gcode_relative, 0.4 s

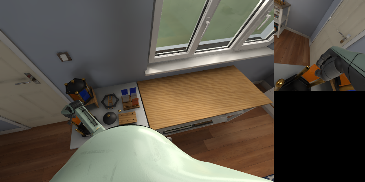R 539 437 920, 3 3 -100, 46 89 4, 0, tips 20 46 149, 30 66 149, 7 63 149, -13 52 67. Base. Camera 101 -13 1787, 56 -10 -82, -18 -98 0

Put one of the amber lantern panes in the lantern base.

G91 G1 X-3.7 Y-8.5 Z-4.2 A-0.3 B0.0 C2.7 S0.1
